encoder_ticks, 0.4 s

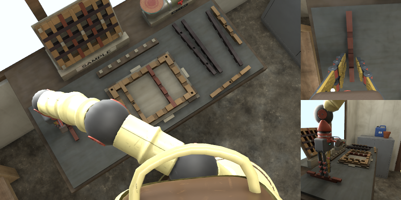R joints -53 46 31 65 0 38 28, 442 547 73, 0 0 -100, 41 -91 0, 28. Torso joints 410. Camera 73 235 1479, 28 -3 -96, -15 -99 -1
1446,2575,2400,2783,2053,2477,2371,28,410

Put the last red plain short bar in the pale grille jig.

1445,2604,2403,2767,2045,2462,2379,0,410
